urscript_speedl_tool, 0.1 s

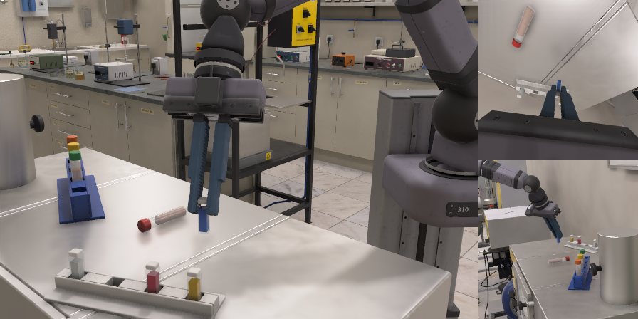R -46 245 600, -10 87 -48, 98 -1 -21, 12. Camera 327, 0 29 96, 100 0 0

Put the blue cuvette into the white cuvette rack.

speedl(in_tool([-0.153, -0.138, 0.092, 0.09, 0.03, 0.18]), a=5)
rq_move(235)
